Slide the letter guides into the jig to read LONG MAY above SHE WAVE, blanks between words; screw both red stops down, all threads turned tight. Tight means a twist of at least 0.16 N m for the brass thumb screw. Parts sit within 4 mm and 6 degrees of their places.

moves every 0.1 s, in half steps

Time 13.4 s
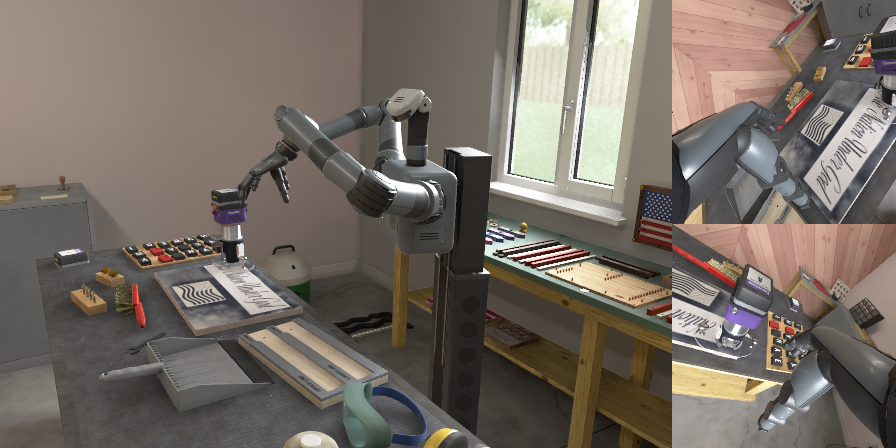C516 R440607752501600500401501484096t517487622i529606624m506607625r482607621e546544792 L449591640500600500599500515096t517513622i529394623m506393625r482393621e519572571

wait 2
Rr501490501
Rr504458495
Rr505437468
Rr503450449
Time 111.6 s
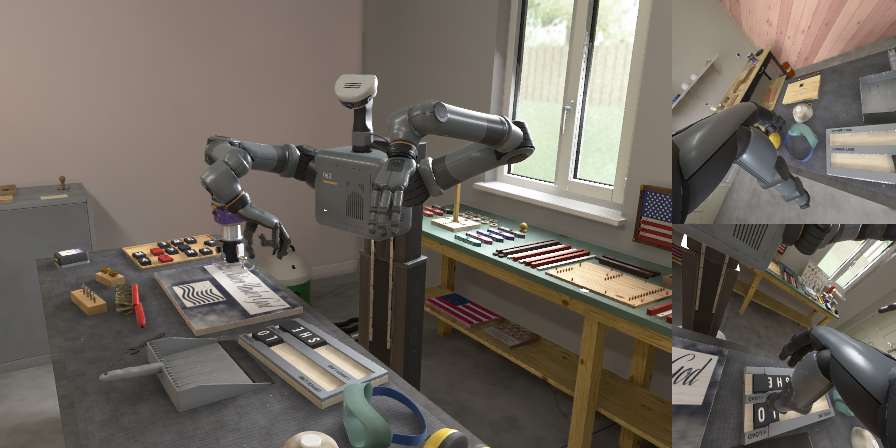C516 R453614597502600500600498503054t517511624i527582625m506582625r487540567e414564675 L524582545500600500533500594096t517513622i529394623m506393625r482393621e609547614

R407418568501592498500e440442659
R404434580501596498500e460446673
R401452591500596500500e482456678
R400466597500594500500e505468681
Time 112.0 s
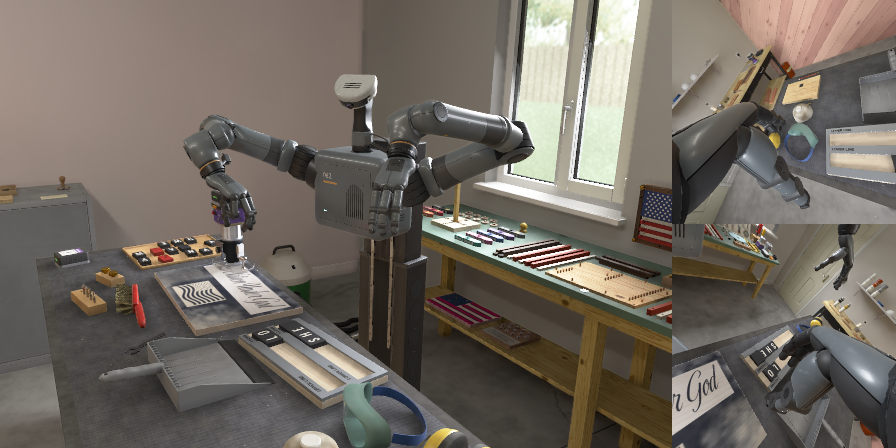C516 R432601614501600498578498437054t517511624i527582625m506582625r487540567e405552711 L524581545500600500533500594096t517513622i529394623m506393625r482393621e609548614

R401478602501590498500e524482670
R400486607501588498500e540496661
R404494609500586500500e551510647
R407500611502584501500
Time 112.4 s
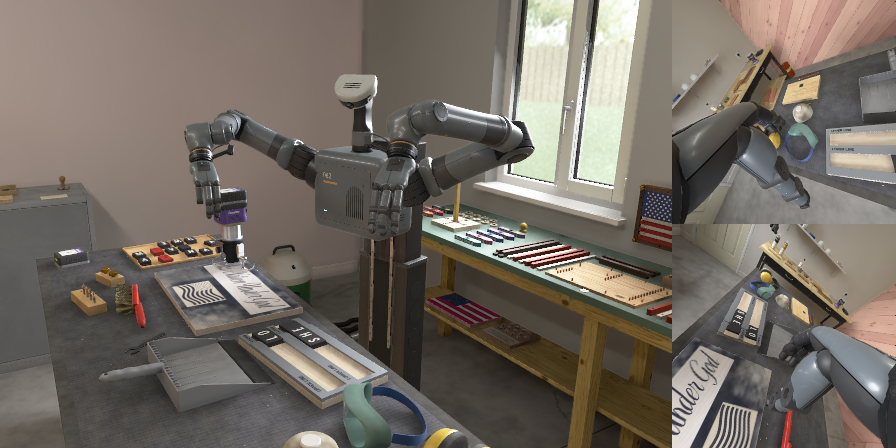C516 R414599634501600497531497405054t517511624i527582625m506582625r487540567e412551746 L524581545500600500533500594096t517513622i529394623m506393625r482393621e609547614

R408506614503582499500
R408508614503580499500
R408510617502578501500
R411512619502576501500
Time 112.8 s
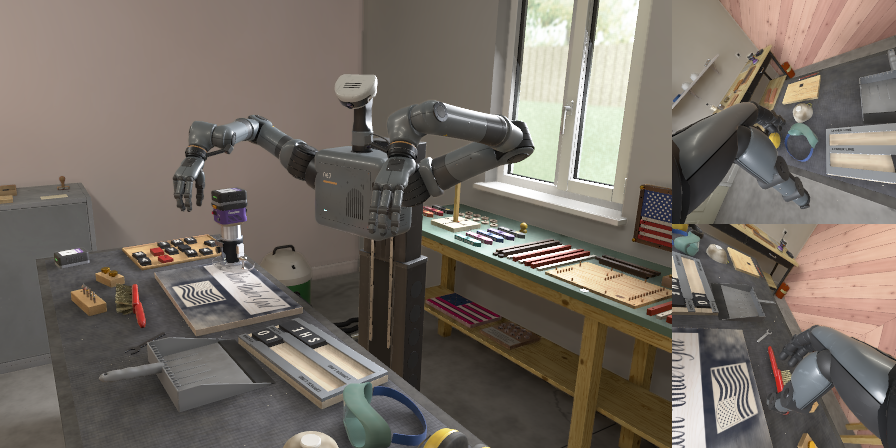C516 R392600661499600497466497406054t517511624i527582625m506582625r487540567e427557769 L524581545500600500533500594096t517513622i529394623m506393625r482393621e609547614

R415514621502574501500e571522556
R416516622503574499500e562520544
R415518624503574499500
R419522626504572501500
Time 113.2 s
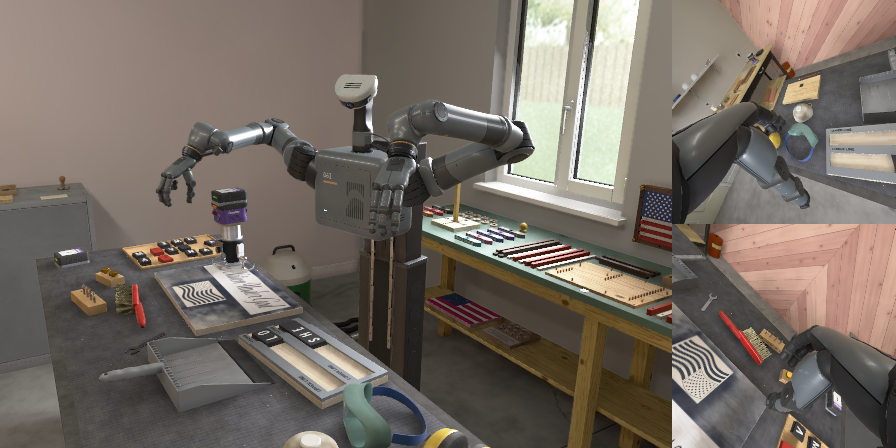C516 R375604686499600498422498437054t517511624i527582625m506582625r487540567e442561779 L524581545500600500533500594096t517513622i529394623m506393625r482393621e609548614

R421524630504572501500
R424526629502570501500e534498513
R430528631502570501500e525500509
R434532632503570499500e513492502
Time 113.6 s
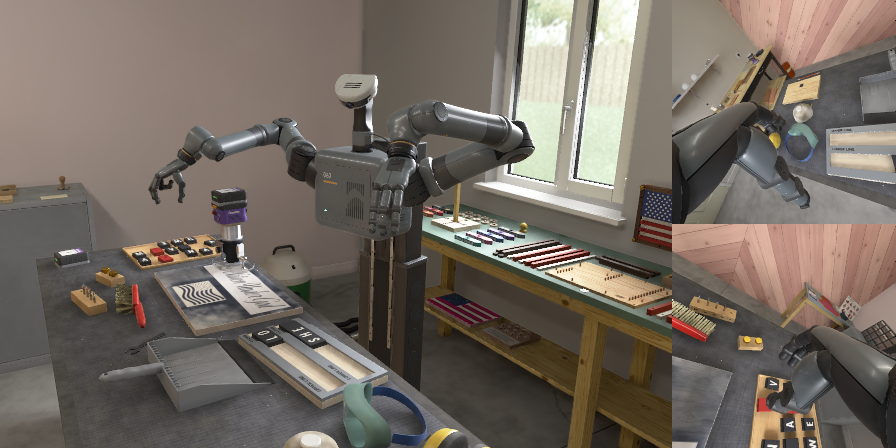C516 R360609714498600499401498484054t517511624i527582625m506582625r487540567e450561783 L524581545500600500533500594096t517513622i529394623m506393625r482393621e609547614

R437538634503570499500e507490500
R444544635503568499500e499492497
R451548635503566499500e493494496
R458556635503566499500e486492493
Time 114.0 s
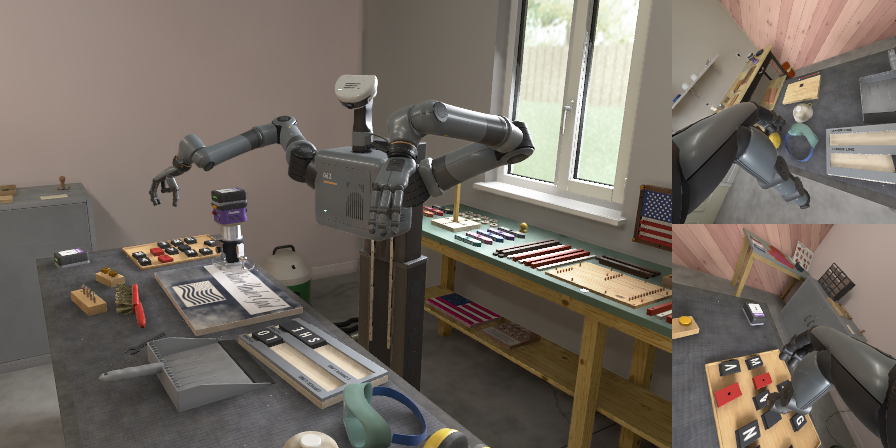C516 R349619741499600500405499532054t517511624i527582625m506582625r487540567e451559782 L524581545500600500533500594096t517513622i529394623m506393625r482393621e609548614

R467570632503566502500e479494491
R476586630504564501500e472494488
R486606623503558499500e464498486
R493620608503552499500e453504481
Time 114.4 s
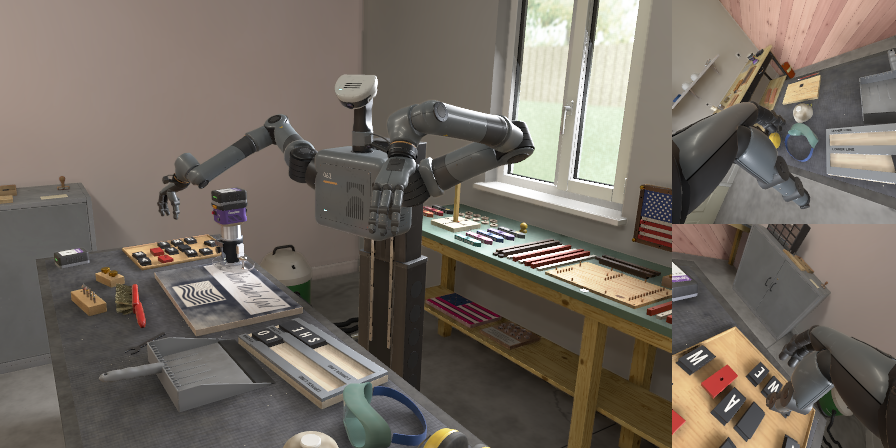C516 R345639768499600501429499570054t517511624i527582625m506582625r487540567e445558780 L524581545500600500533500594096t517513622i529394623m506393625r482393621e609548614

R500618587503540499500
R502602562502528501500
R502570537502516501500
R501540517503508499500
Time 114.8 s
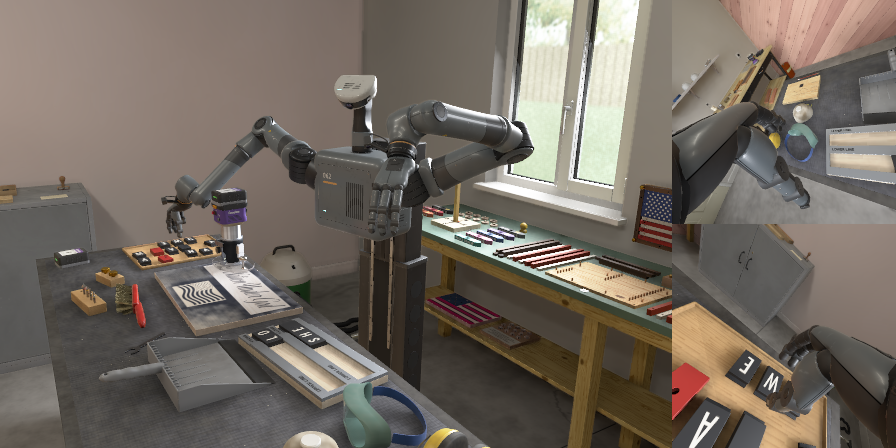C516 R345657779500600501442499581054t517511624i527582625m506582625r487540567e435560775 L524581546500600500533500594096t517513622i529394623m506393625r482393621e609548614

R499518504
hold
hold
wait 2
R500506500
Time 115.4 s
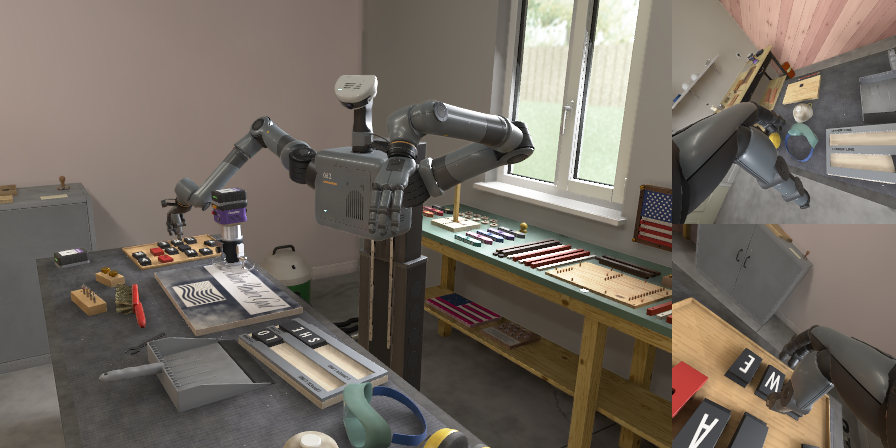C516 R345659779500600502443498582054t517511624i527582625m506582625r487540567e434560774 L524581545500600500533500594096t517513622i529394623m506393625r482393621e609548614

R502514501
R502518501
R501520498
R500518500
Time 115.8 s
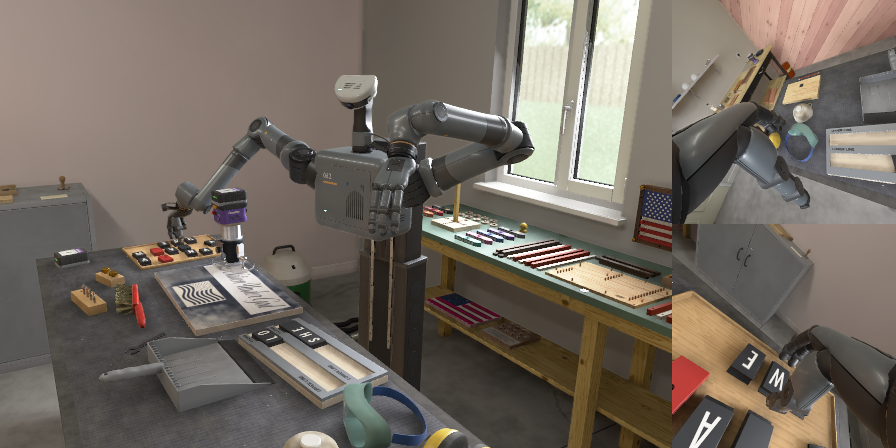C516 R345663779500600502443498582054t517511624i527582625m506582625r487540567e432560773 L524581545500600500533500594096t517513622i529394623m506393625r482393621e609548614

R500516500e488494489
hold
hold
R498500499
R500500500
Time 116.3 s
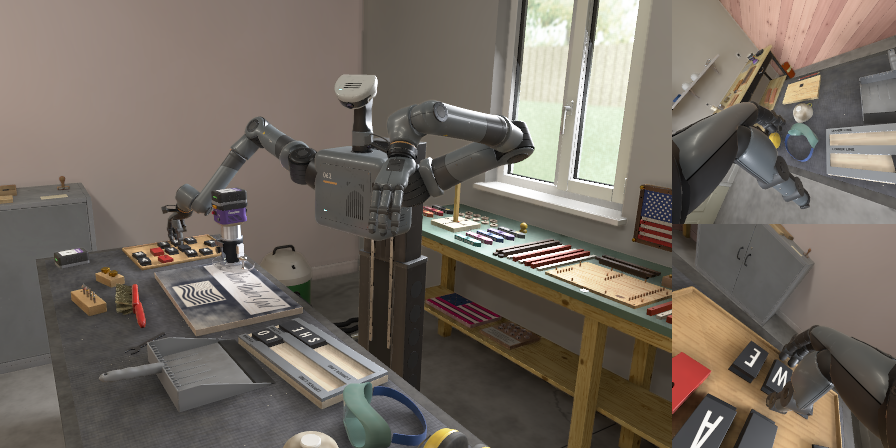C516 R345665779500600502443498582054t517511624i527582625m506582625r487540567e430560772 L524581545500600500533500594096t517513622i529394623m506393625r482393621e609548614

Rt500503500i500497500m500497500
Rt500508500i499492500m500495500
Rt500505500i499494500m500494500
Rt500504500i500495500m500494500
Rt500500499i500499500m500499500
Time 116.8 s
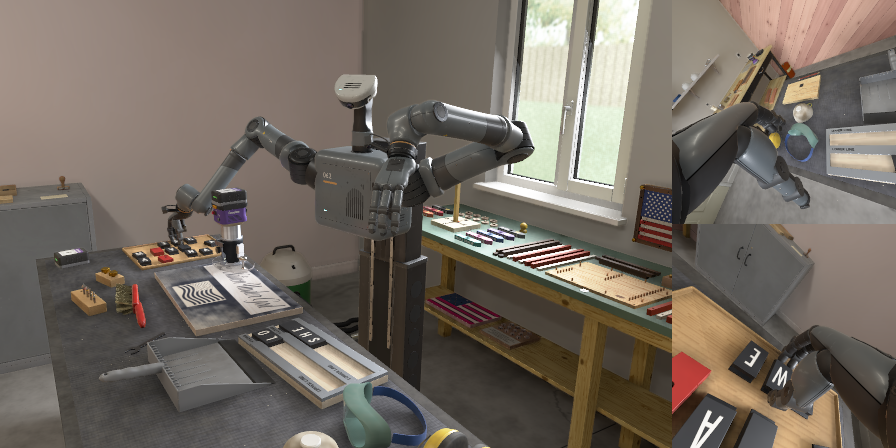C516 R345665779500600502443498582044t517516624i526577625m506577625r487540567e430560772 L524581545500600500533500594096t517513622i529394623m506393625r482393621e609548614

Rt500506499i500497499m500498499r500500499
Rt501511498i500495499m500496498r500500497
Rt501514498i500494499m500494498
R500498500r500500497
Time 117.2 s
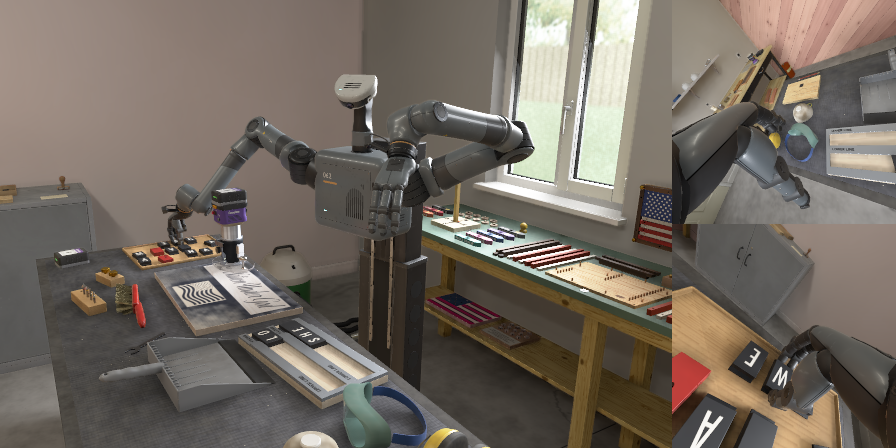C516 R345665779500600502443498582043t517517623i526576624m506576624r487540564e430560772 L524581545500600500533500594096t517513622i529394623m506393625r482393621e609548614

R500490500t501514498i499493499r500500497
R500474500m500494498r500500497
R501442496500498500500r500500497
R501412488500492500500
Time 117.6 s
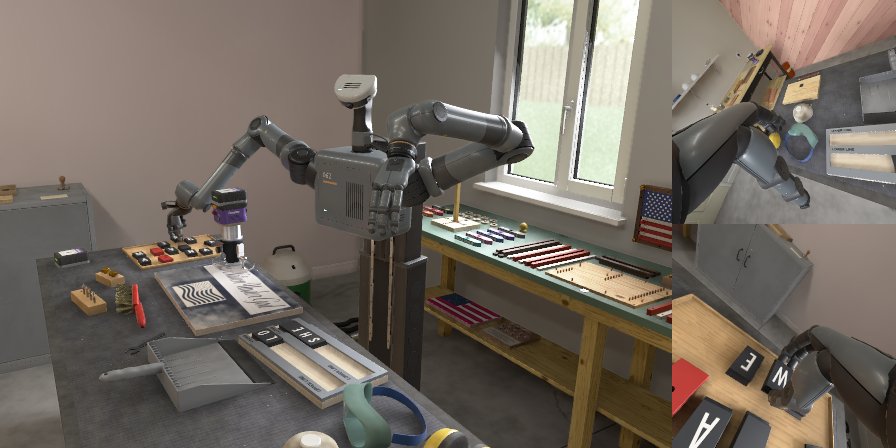C516 R345659779500600502442498582042t517517623i526576624m506576624r487540560e433559774 L524581545500600500533500594096t517513622i529394623m506393625r482393621e609548614

R499396468500474500500m500494499r500501497
R497394440498456499500e559490527
R495408413498438499500
R493424395498424499500r500501499
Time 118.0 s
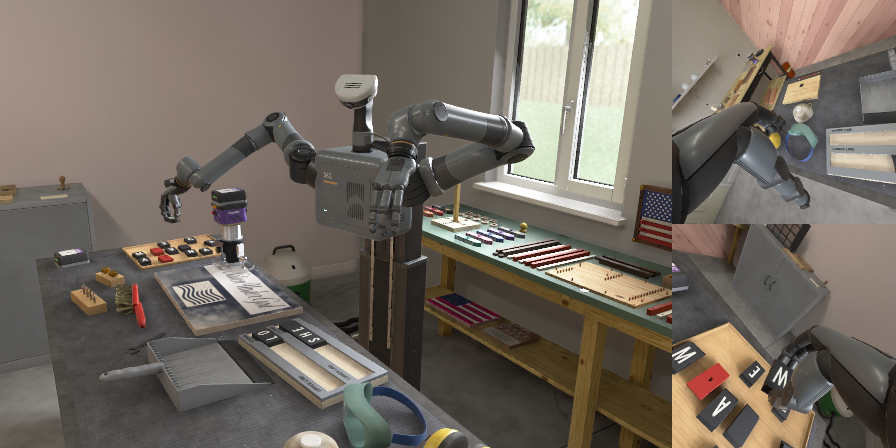C516 R344637767499600501421499561042t516517623i526576624m506576624r487541558e445556779 L525581546500600500533500594096t517513622i529394623m506393625r482393621e609548614

R496442387501416498500
R498454381499412497500
R503464380498410499500e501506503
R507472377498410499500e488512499
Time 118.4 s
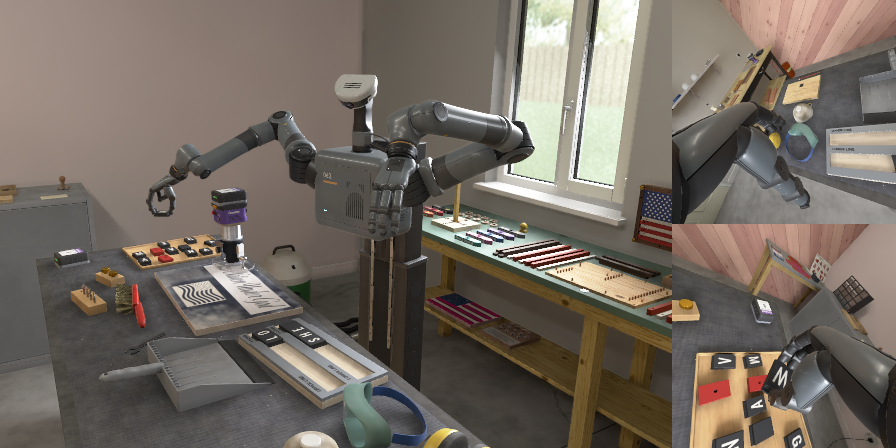C516 R344627745500600501401500510042t516517623i526576624m506576624r487542557e449555780 L524581545500600500533500594096t517513622i529394623m506393625r482393621e609547614

R511480378499410497500e474514495
R518488375499408497500
R523494376499408497500
R530502378499408497500
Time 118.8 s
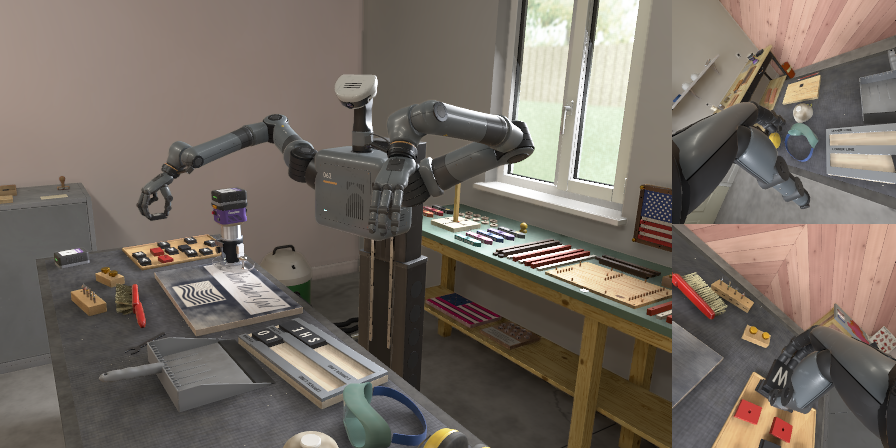C516 R348623716500600501421501439042t516517623i526576624m506576624r487542557e441558778 L524581545500600500533500594096t517513622i529394623m506393625r482393621e609548614

R539508380499408497500
R547514382501410498500
R555520385501412498500
R561522390501414498500
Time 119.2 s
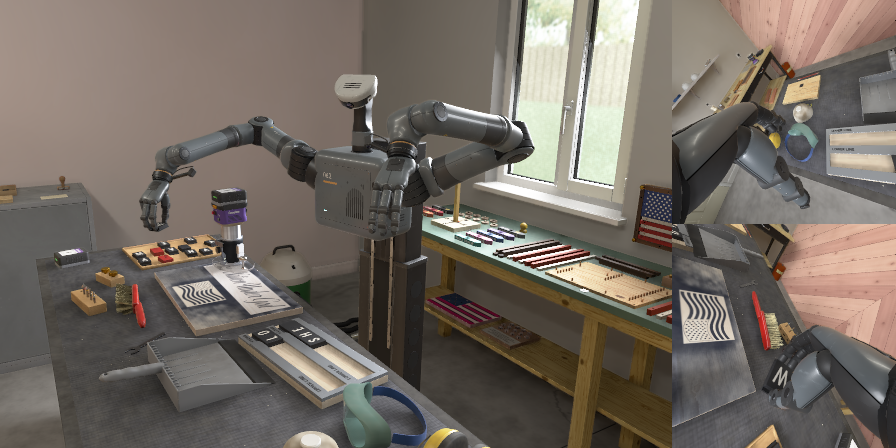C516 R356625694500600502468502405042t516517623i526576624m506576624r487542557e428559770 L524581546500600500533500594096t517513622i529394623m506393625r482393621e609548614

R568524394501416498500
R576526397500418500500
R581528403500420500500
R586528406500422500500e448494422
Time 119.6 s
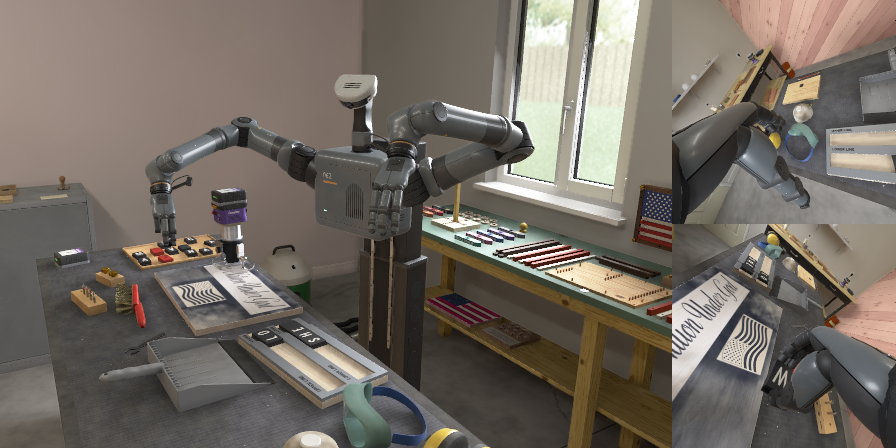C516 R374631670499600503536503407042t516517623i526576624m506576624r487542557e415558756 L524581545500600500533500594096t517513622i529394623m506393625r482393621e609548614

R591528409501426498500
R594526413502430501500
R599526417502432501500
R600522418500432500500e468506407
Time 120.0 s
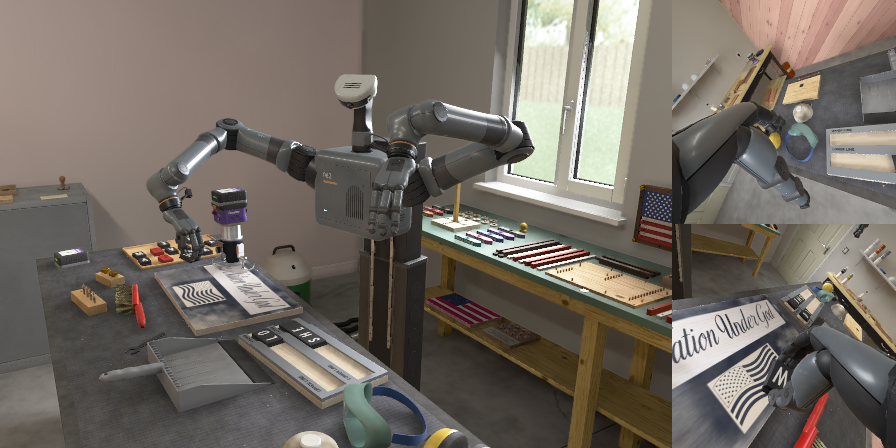C516 R394637651497600503579504438042t516517623i526576624m506576624r487542557e406558738 L524581545500600500533500594096t517513622i529394623m506393625r482393621e609547614

R604522420500436500500e474506401
R604520423500438500500e482506397
R606516424500440500500e489512394
R607512422499440502500e498514388
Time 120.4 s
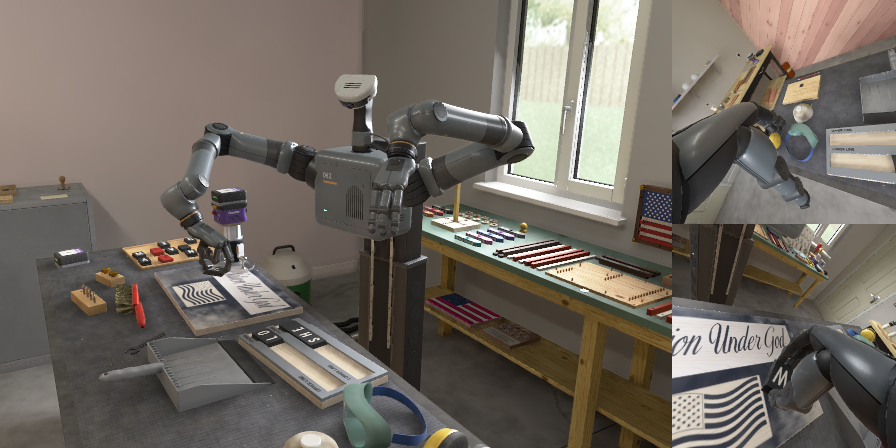C516 R417641634496600501598504481042t516517623i526576624m506576624r487542557e402560716 L524581545500600500533500594096t517513622i529394623m506393625r482393621e609548614

R608512425499442502500e508516383
R608510425500444500500e520516379
R609512423500444500500e533522375
R606514424497446501500e544524380
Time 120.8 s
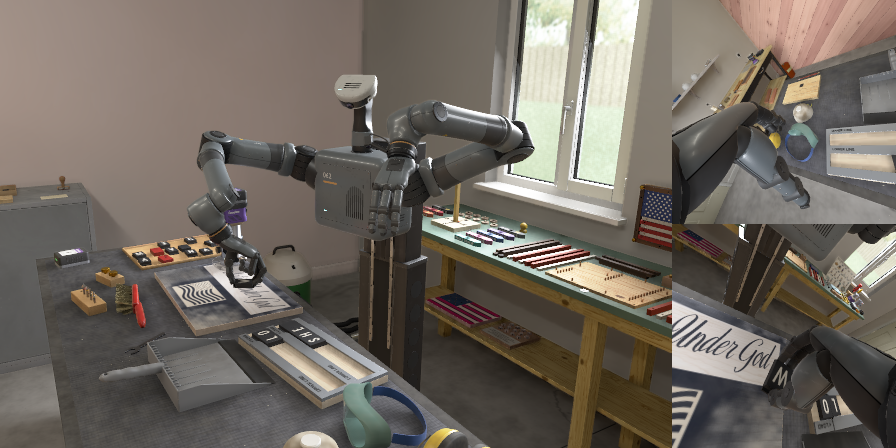C516 R439644618496600500597504524042t516517623i526576624m506576624r487542557e406564689 L524581545500600500533500594096t517513622i529394623m506393625r482393621e609548614

R604528427497450501500e556534379
R594540431499454502500e566542390
R575550444499462502500e563544412
R555550460498472499500e553540439
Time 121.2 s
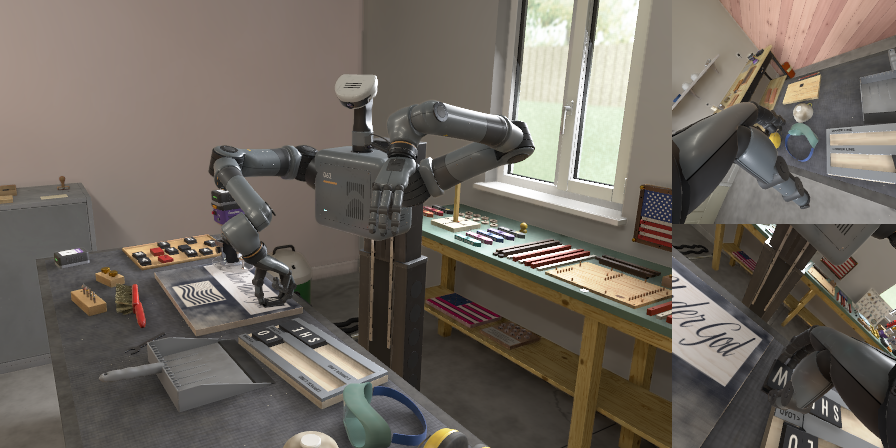C516 R458650604496600498585505553042t516517623i526576624m506576624r487542557e419572666 L524581545500600500533500594096t517513622i529394623m506393625r482393621e609547614

R532540478498486499500
R513528492497494501500t502513499r500501499
R501514498
R499504502500500500500
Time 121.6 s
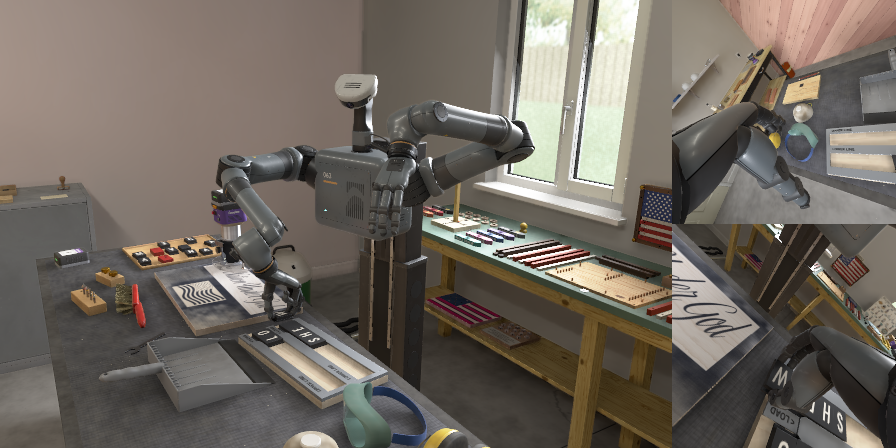C516 R464658600496600496579505561042t517517623i526576624m506576624r486543556e424577661 L524581545500600500533500594096t517513622i529394623m506393625r482393621e609547614

hold
hold
hold
hold
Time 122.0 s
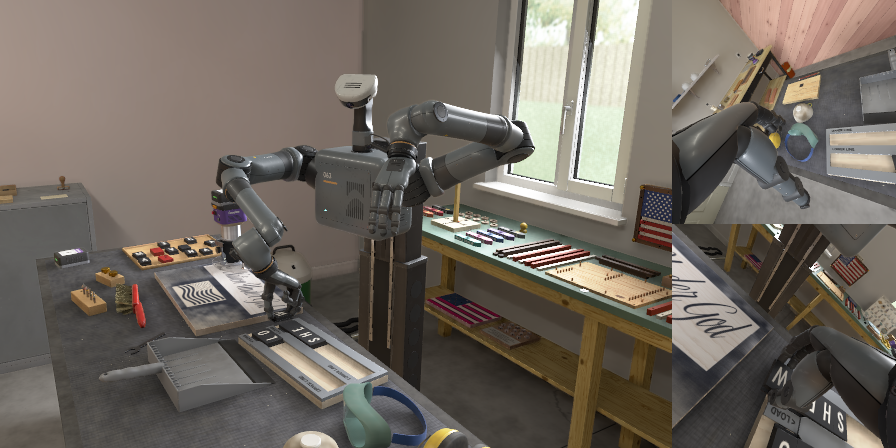C516 R464658600496600497579505561042t517517624i526576624m506576624r486543556e424577661 L524581545500600500533500594096t517513622i529394623m506393625r482393621e609547614

hold
R501506496
R503512492498498499500
R506512492
